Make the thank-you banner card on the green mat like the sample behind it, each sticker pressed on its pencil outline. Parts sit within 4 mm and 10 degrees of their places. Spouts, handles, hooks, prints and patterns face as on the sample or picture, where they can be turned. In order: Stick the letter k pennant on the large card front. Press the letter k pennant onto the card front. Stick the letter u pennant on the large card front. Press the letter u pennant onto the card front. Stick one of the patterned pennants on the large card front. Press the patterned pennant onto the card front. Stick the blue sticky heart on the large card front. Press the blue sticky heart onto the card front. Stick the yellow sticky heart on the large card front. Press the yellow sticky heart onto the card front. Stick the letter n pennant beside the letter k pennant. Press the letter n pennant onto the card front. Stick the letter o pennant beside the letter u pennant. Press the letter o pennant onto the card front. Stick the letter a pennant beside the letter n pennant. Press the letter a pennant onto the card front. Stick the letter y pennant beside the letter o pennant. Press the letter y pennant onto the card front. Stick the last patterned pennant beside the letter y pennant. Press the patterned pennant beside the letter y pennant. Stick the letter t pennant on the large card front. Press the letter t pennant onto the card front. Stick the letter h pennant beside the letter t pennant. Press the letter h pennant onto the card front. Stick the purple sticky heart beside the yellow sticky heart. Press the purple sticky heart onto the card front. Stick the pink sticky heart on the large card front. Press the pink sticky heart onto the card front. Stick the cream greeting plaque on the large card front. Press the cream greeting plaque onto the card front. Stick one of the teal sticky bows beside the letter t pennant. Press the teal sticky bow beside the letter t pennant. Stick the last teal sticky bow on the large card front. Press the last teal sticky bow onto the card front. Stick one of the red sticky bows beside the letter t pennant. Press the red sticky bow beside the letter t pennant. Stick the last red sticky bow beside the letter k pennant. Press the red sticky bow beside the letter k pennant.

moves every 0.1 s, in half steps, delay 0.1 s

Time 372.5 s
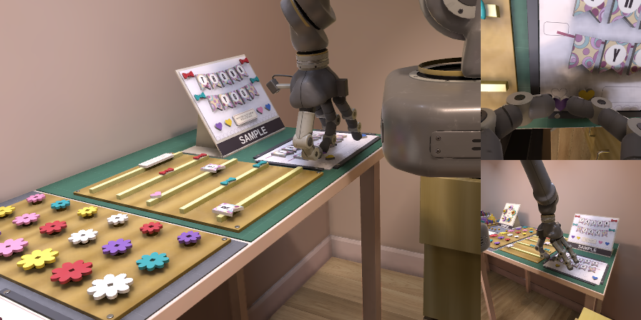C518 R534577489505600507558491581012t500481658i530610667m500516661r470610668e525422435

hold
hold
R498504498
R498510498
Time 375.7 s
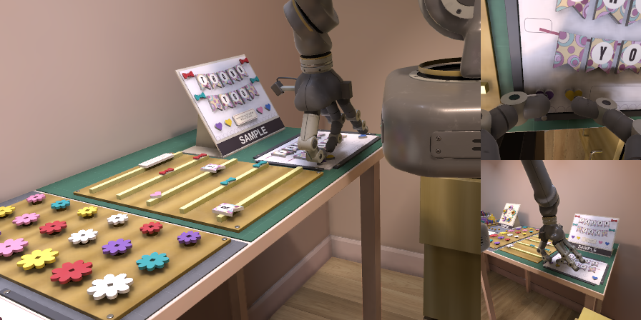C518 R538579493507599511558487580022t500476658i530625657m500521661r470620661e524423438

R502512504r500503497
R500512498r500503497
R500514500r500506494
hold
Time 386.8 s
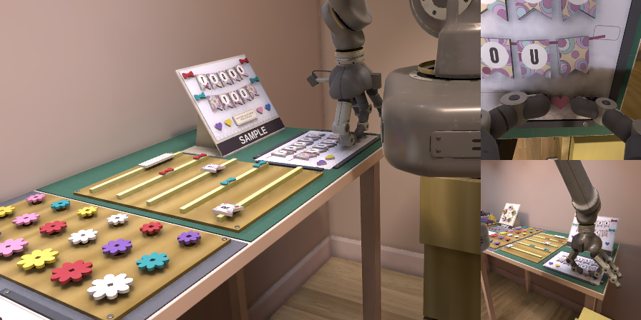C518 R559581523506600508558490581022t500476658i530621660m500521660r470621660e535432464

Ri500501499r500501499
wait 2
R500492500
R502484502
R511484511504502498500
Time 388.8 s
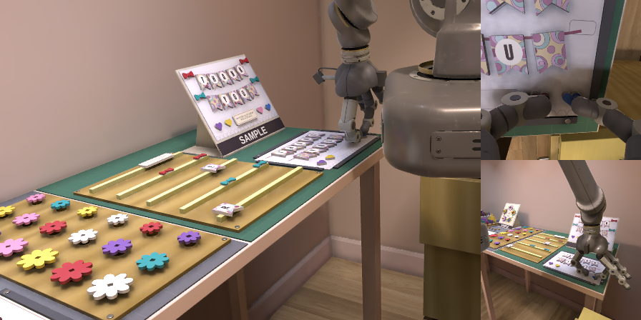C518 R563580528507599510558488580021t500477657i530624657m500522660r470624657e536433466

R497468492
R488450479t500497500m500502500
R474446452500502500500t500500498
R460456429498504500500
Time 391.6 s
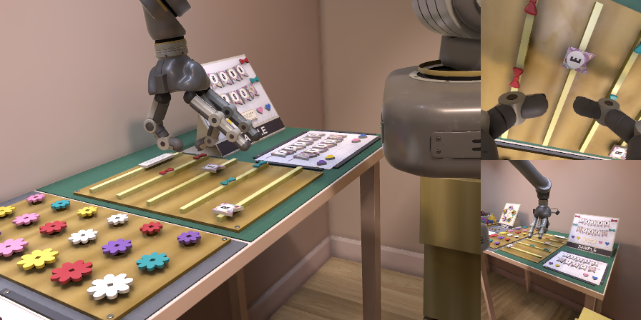C518 R468566482506600499592494462027t500474658i530624657m500524660r470624657e501437410

R426506575500524504500
R426510573502522502500
R433518564502518502500
R447524555502514504500
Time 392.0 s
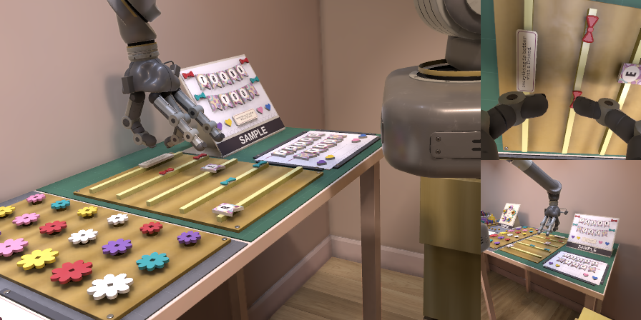C518 R452568497505600498584495446027t500474658i530624657m500524660r470624657e490451420

R467526537502508504500
R483522517500504504500
R495512506500502502500
hold
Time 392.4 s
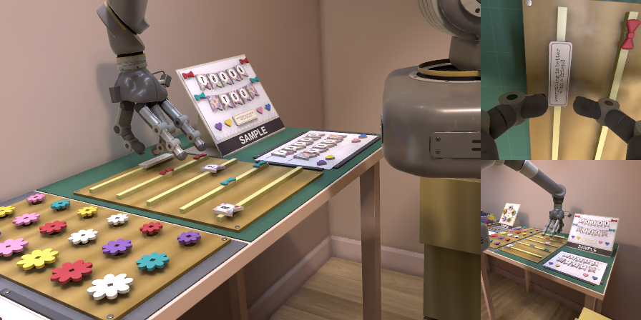C518 R445573504504600498581496441027t500474658i530624657m500524660r470624657e486461427

hold
R500500500
R500502500
R500508500
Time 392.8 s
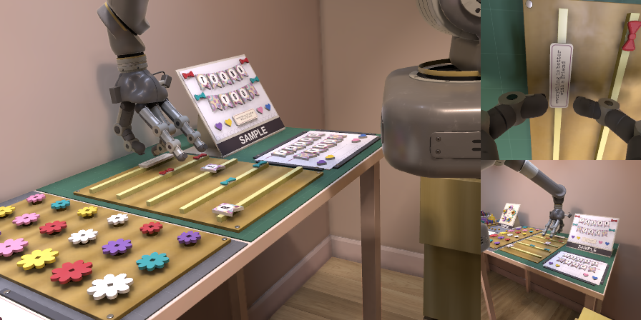C518 R445573504503600498581496441027t500474658i530624657m500524660r470624657e486461427

R500516500500500502500
R500520500
R500518500
R498512500
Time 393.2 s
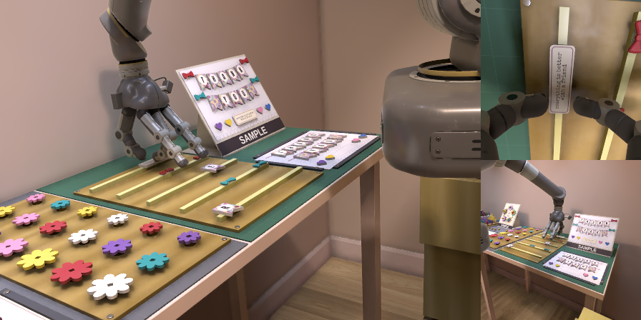C518 R445577504503600498581497441027t500474658i530624657m500524660r470624657e485463428

R498508500
hold
hold
Rt500504500m500496500
Rt500502499i500499501m500498499
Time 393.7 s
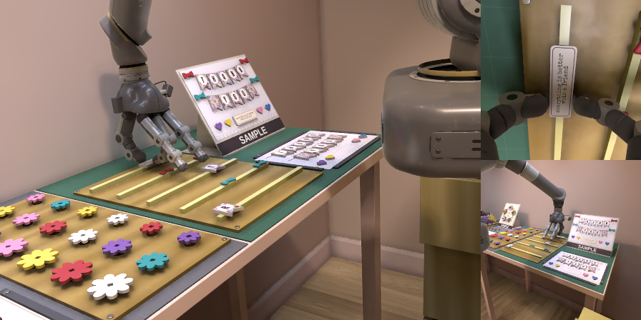C518 R445578504503600498581497441027t500474658i530624657m500524660r470624657e485464428

Rt500504498i500494505m500495498r500495505
Rt500501500i500501500m500499500r500501500
Rt500501499i500499500m500497499r500499501
Rt500501501i500503497m500499501r500502498
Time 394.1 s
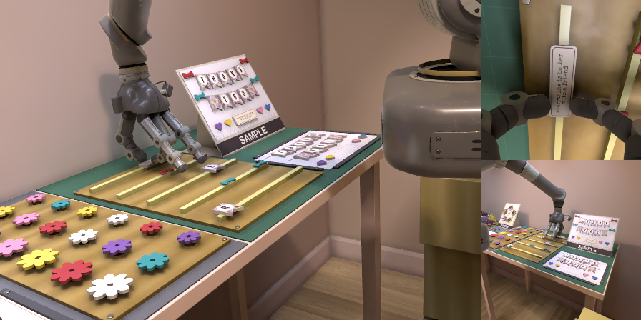C518 R445578504503600498581497441020t500477657i530622659m500520659r470623658e485464428

Rt500500499m500499500
Rt500502499i500498502m500496498r500499500
Ri500494505m500495498r500495504
Rt500503499i500492506m500494498r500493506
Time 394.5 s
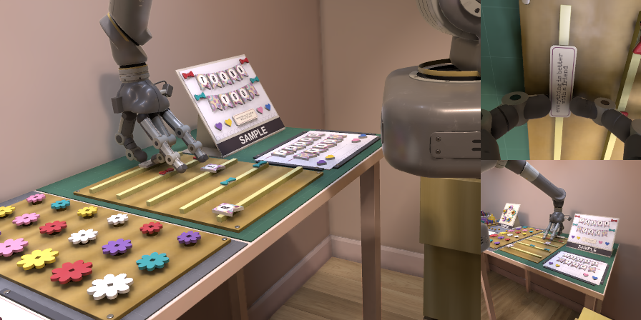C518 R445578504503600498581497441019t500477657i530623658m500520660r470619662e485464428

Ri500492506r500493505
Rt500503499i500492506r500495503
Ri500492505m500494497r500496503
R502500500500492500500t500503499i500492505r500494504
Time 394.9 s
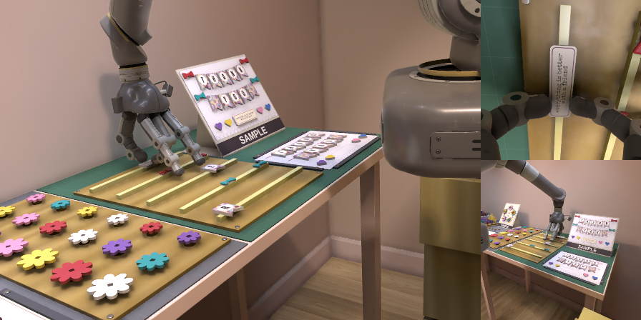C518 R445578504503600498581497441018t500478657i530613666m500519660r470610668e485464428

R502498498500484500500i500492505r500493504
R504498498500482500500i500493504r500497502
R504498498500482500500i500493504r500498501
R502498500500488500500t500504498i500493504m500495498r500497501
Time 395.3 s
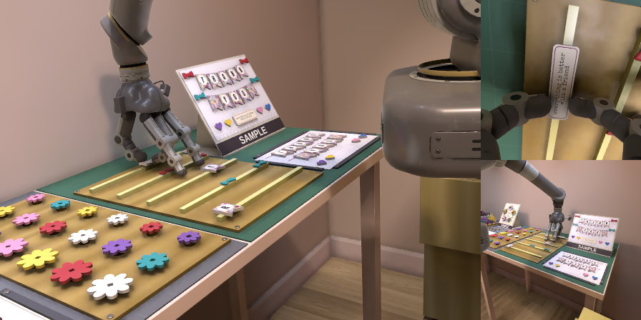C518 R446578504503600499587497451018t500477658i530604671m500518659r470605672e485463428

Rr500498501
Ri500495503m500496499r500498501
Rr500497501
Rr500498501
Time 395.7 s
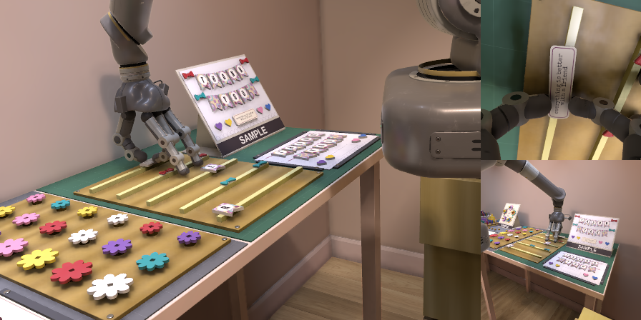C518 R446578504503600499589497454018t500478658i530598675m500518660r470603673e486462429

R502494500i500502499m500496498
R502486498t500502499i500504498
R507472491i500506497r500502499
R517462483i500506497m500497498r500503498
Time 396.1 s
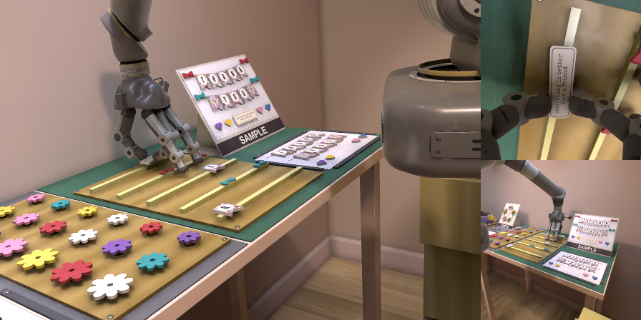C518 R446576504503600499589497454018t500478658i530599674m500519660r470601674e486461428

R537458465i500506497r500504497
R557464445m500497499r500504497
R570474432i500504498r500504498
R576486427500502498500
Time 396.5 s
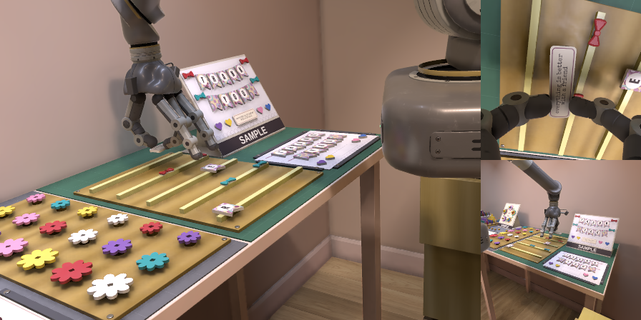C518 R456567494502600499589498454018t500478658i530605671m500519660r470605671e491450421

R576494425i500503498r500502499
R578498425500502498500r500501499
R578498425500504498500
R578500425
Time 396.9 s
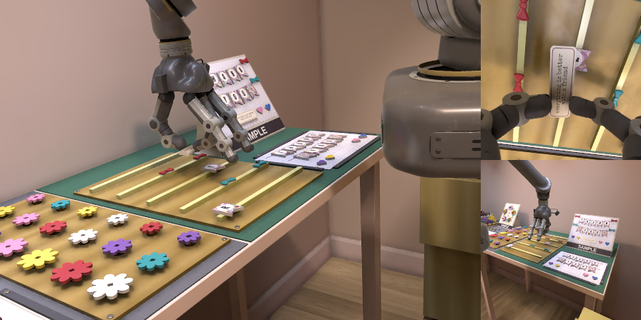C518 R473566478502600499588498452018t500478658i530608669m500519660r470608670e501437409

R578500427500502498500e555454467
R580500429500504498500
R585500434498504498500
R587500440498504498500
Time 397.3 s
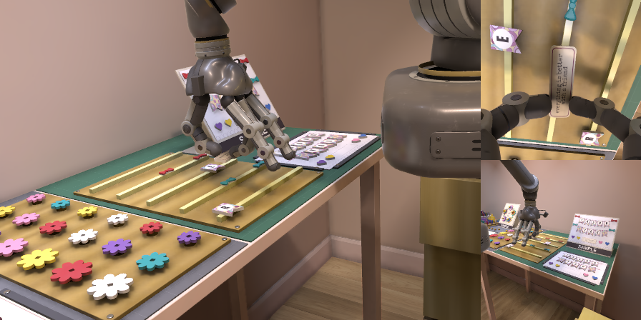C518 R491566462502600499586498450018t500478658i530608669m500519660r470608669e514426401

R592500454500504498500
R600500469500504498500
R584500491498504498500
R543500504
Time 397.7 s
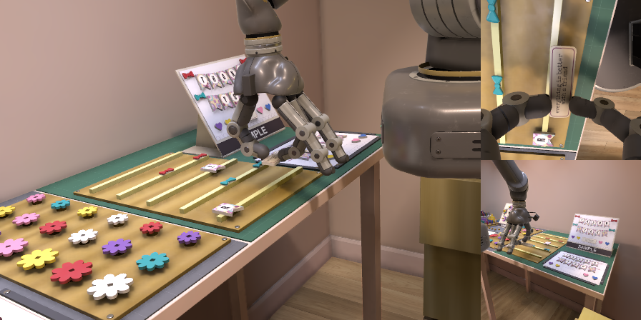C518 R512566453502600499585498447018t500478658i530609669m500519660r470608669e528417399

hold
R498500502
hold
hold
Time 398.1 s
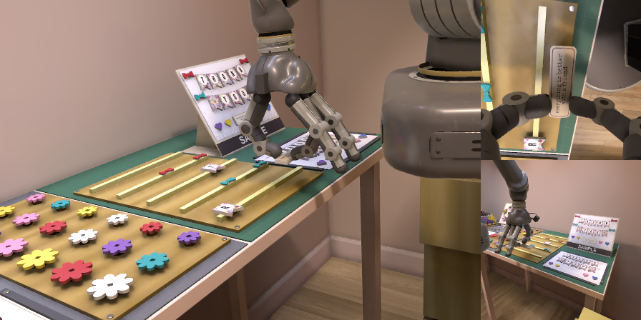C518 R515566453502600498585497447018t500478658i530609669m500519660r470608669e530416401

R503500510
R512502521
R521502538
R531502556
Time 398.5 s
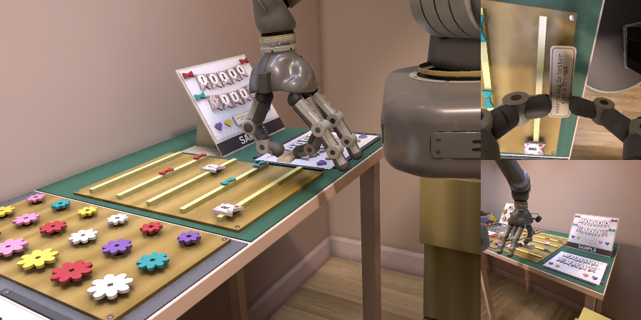C518 R516566457503600498585497447018t500478658i530609669m500519660r470608669e529416402

R542504569500502498500
R549506580
R551506584502504500500
R553504584
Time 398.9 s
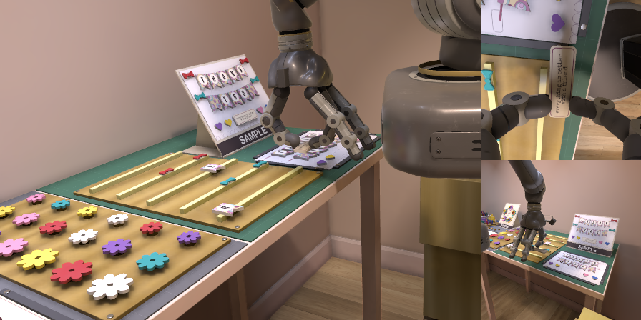C518 R526567473503600498584496446018t500478658i530609669m500519660r470608669e525418413

R555504582500504500500
R553506582500504500500
R553510582502504500500
R551514578e499524576
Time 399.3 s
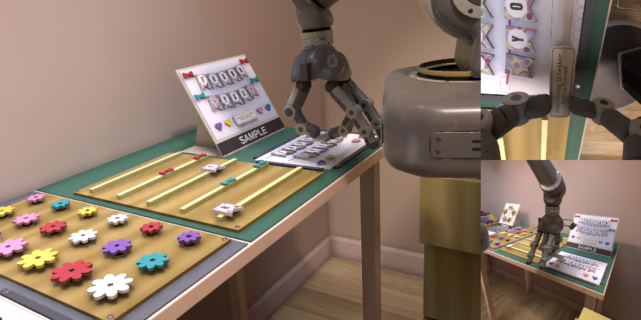C518 R538569491503600498582496443018t500478658i530609669m500519660r470608669e522423430

R544524566502502500500e500528572
R535532551502504500500e497530562
R519530529e496524543
R507522511
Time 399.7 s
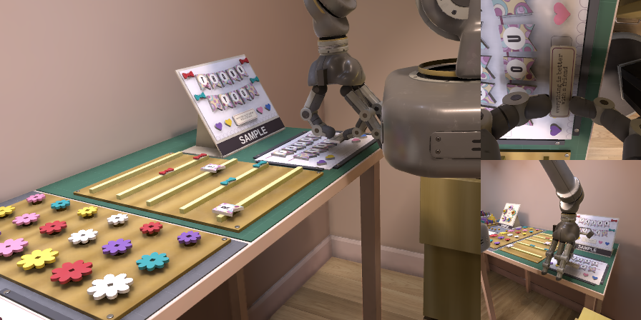C518 R547575505503600498581497441018t500478658i530609669m500519660r470608669e521429446

R502512502
hold
hold
hold
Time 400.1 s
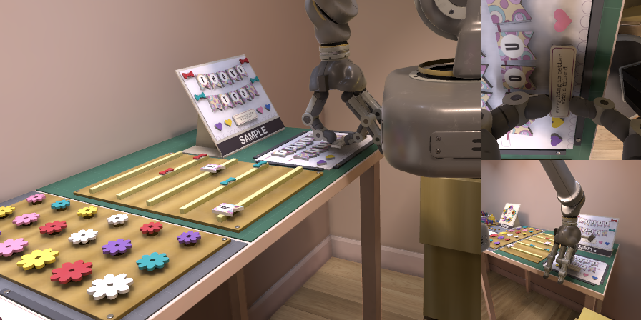C518 R547577505503600499581497441018t500478658i530609669m500519660r470608669e521431449

hold
R500508500
R500516500
R500518500
R500516500
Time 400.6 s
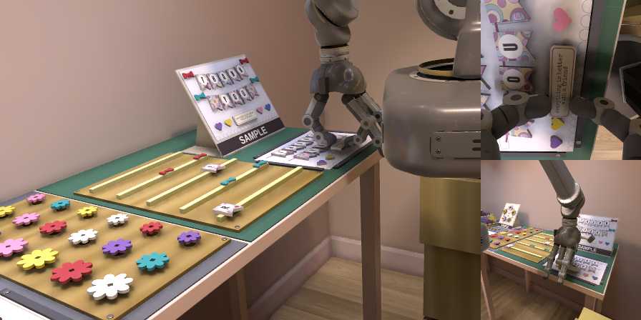C518 R547579505503600499581497441018t500478658i530609669m500519660r470608669e520432450

R500512498
R500508500
R500504500
Rt500501500m500497499r500501500
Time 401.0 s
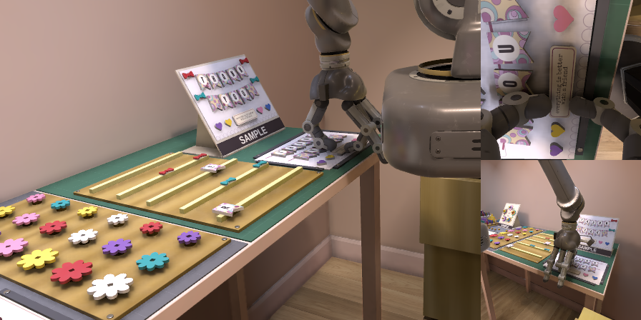C518 R547581505503600499581497441018t500478658i530609669m500519660r470608669e520433452

Rm500499500
Rt500499500m500501500r500499500
Rt500497500m500502500r500499500
Rt500496500m500504500
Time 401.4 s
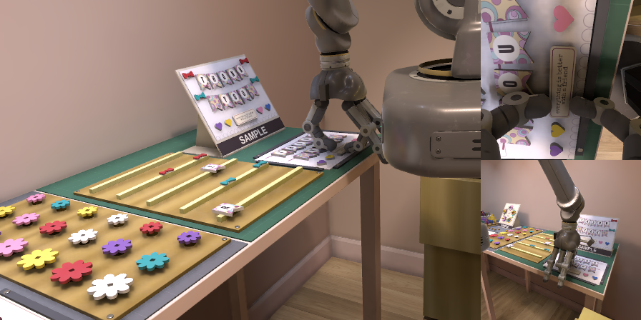C518 R547581505503600499581497441018t500478658i530609669m500519660r470609669e520433452

hold
Rt500496501
Rt500496501
hold
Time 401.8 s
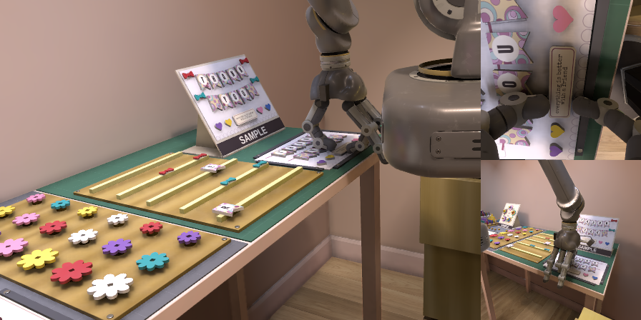C518 R547581505503600499581497441025t500475657i530609669m500523661r470608669e520433452

Rt500496502
hold
Rt500496502
hold
R500500500
R500492500498500498500t500496502
R500484498495500494500t500497502
R509484487t500501501i500505497m500501500r500505497
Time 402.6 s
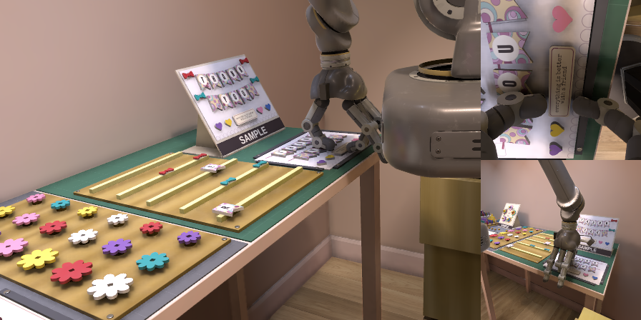C518 R547581505503600498581497441028t500472658i530609669m500523661r470608669e520433452

R518490478498500496500t500503500i500510493r500510493
R522500476t500503499i500512491r500512492
R516508481i500511492r500511492
R509512489i500507494r500507494
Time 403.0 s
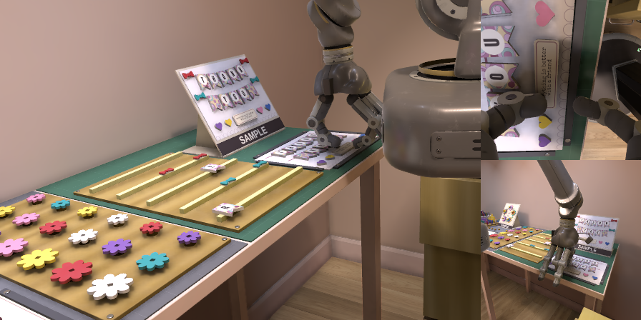C518 R550578501506600497581493441028t500473659i530616664m500524661r470617663e520432449

R504512496i500504496
R500512500i500502498r500502498
R500512502r500505496
R505510506r500505496
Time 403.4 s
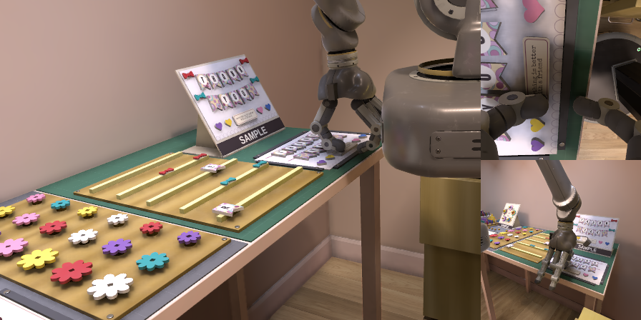C518 R551581500506600497581493441026t500475657i530623658m500524661r470620661e520432450

R511508513
R520508524t500499503
R527506532t500498504
R527506536t500497505
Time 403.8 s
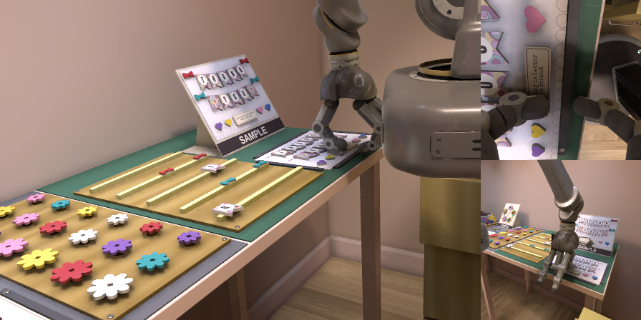C518 R553581503505600497581494442025t500476655i530624657m500524661r470624658e521433453

R527506536t500496505
R523508528
R516508519t500495505
R509508511t500494505
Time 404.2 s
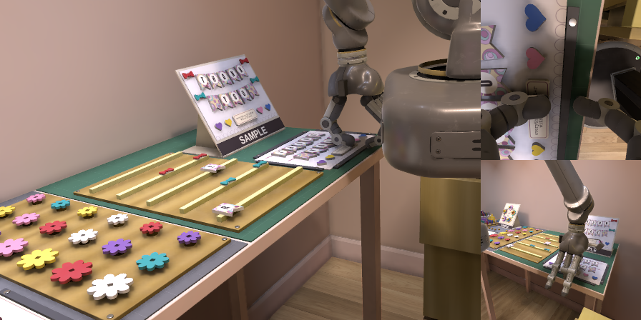C518 R558581509505600497581494442024t500477656i530624657m500524661r470623658e523435458

hold
Rt500493505
Rt500493506
hold
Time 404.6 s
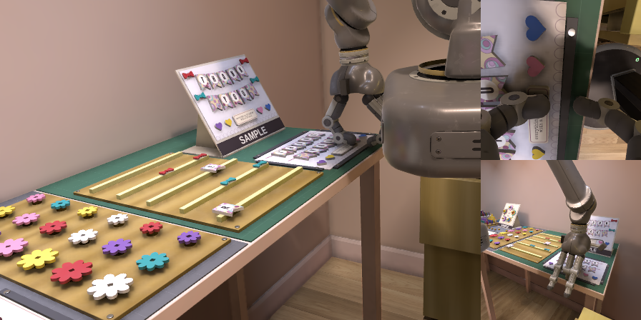C518 R559581511505600497581494442025t500476657i530624657m500524661r470623658e523436459

Rt500493506
hold
Rt500493505
Rt500493505
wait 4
R500500500
R498488498t500500503m500495500
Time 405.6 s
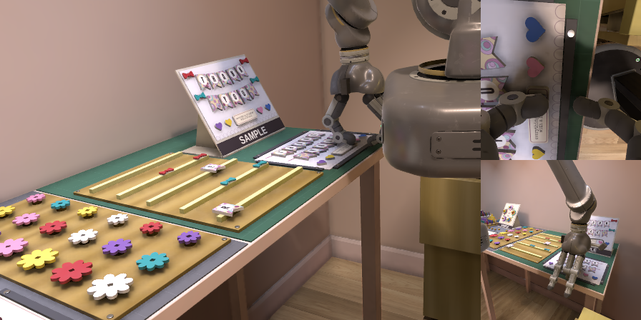C518 R559580511505600497581494441027t500474658i530624657m500524661r470623658e523435459

R487468493t500505499m500494499
R474452482t500508497
R449454464t500507497m500496500
R426464452m500498500
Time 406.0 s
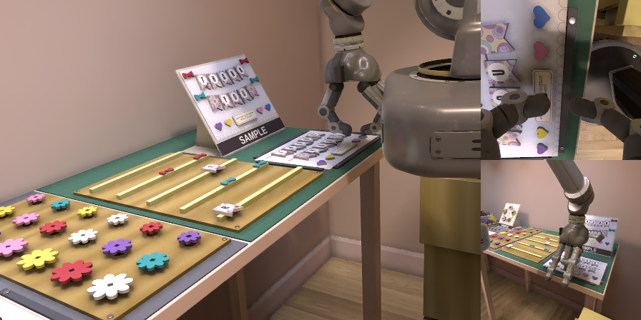C518 R555572508506600497581494441019t500477659i530624657m500519660r470623658e522432452

R413476443t500503499
R411486441t500500499i500498502m500497499r500500499
R411494441t500502500i500501500m500499500r500501498e484488433
R411500441t500501499i500499501m500497499r500501499
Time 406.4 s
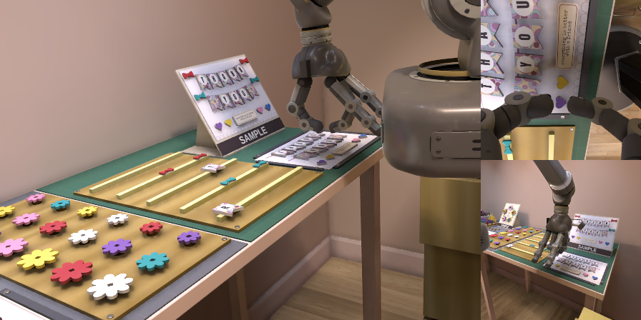C518 R539568497506600497581493441014t500480658i530624657m500517660r470623659e517427434

R411500441t500501500i500501499m500501500
R411500441r500503497
R411502441i500504496r500505496
R411502441
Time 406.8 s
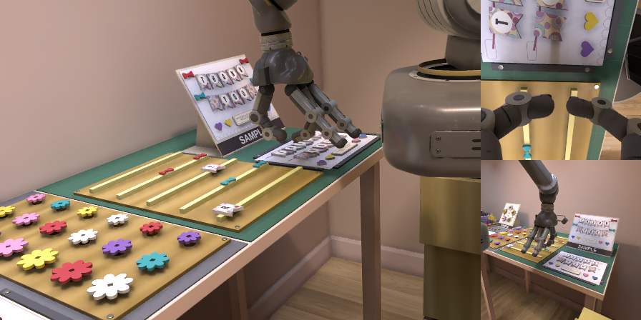C518 R516568482507600497581493441013t500480658i530622660m500516660r470620661e514426419

R411504441500500502500
R413508441r500504496
R421512447i500503497
R432516456
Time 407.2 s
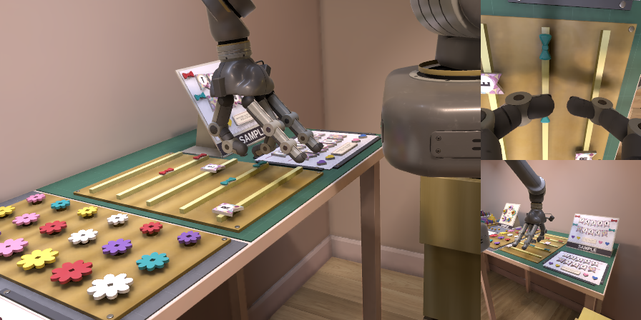C518 R497569469506600497581493441013t500480658i530622660m500517660r470623659e510428406

R457520472r500504496
R479518486r500503497
R494510495
R498502500i500503497
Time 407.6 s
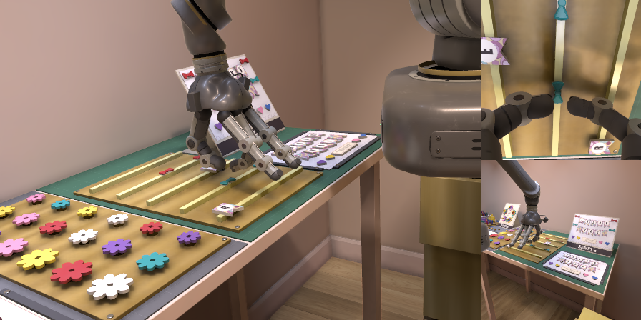C518 R488573464506600497581493441013t500480658i530621660m500517660r470621660e505432401

hold
Rr500503497
R500502500i500503497
R500510500
R500516502500500502500i500503497r500503497
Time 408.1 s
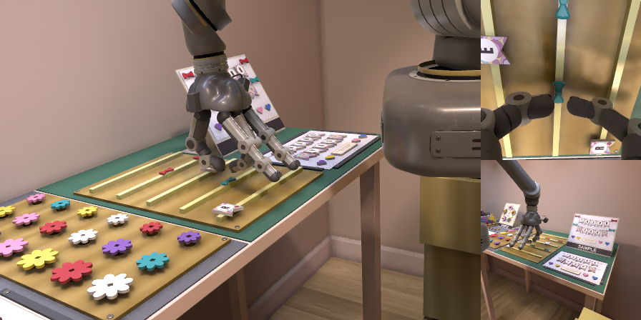C518 R488573464506600497581494441013t500480658i530620661m500517660r470620661e505432401

R500518502i500503497
R502518500i500503497r500503497
R500514500i500503497r500503497
R500508500i500503497r500506494
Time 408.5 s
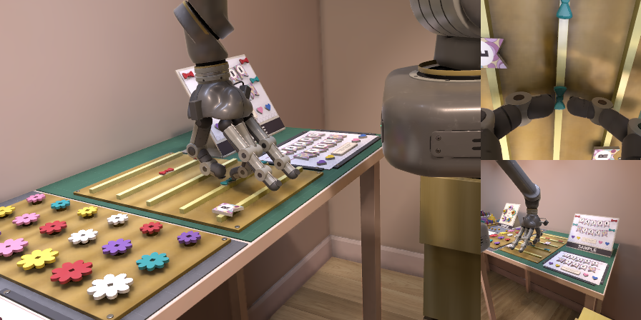C518 R488577464505600497581494441013t500480658i530618663m500517660r470618662e503434403

hold
Ri500505496
Rt500504500i500509492m500496500
Rt500505500m500495500
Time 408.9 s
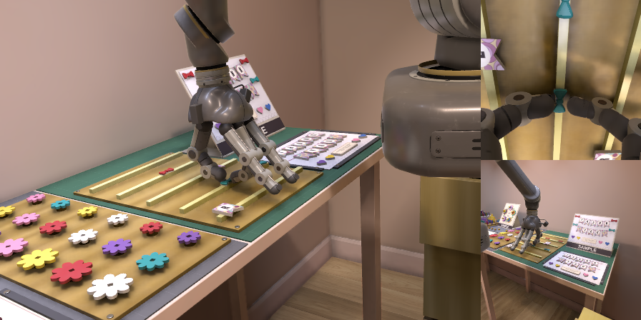C518 R488578464505600497581494441013t500480658i530616665m500517660r470619662e503435403

R500500500t500505500
Rt500504500m500495500
Rt500499500m500495500
Rm500495500
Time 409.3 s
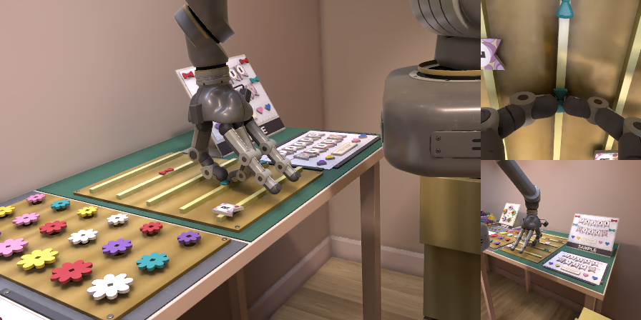C518 R488578464505600497581494441004t500485658i530620661m500512660r470619662e503435403

Rt500500499m500499499
Rt500502499i500502498m500498498r500503498
Rt500503499i500499500m500498498r500501499
Ri500499501r500499501
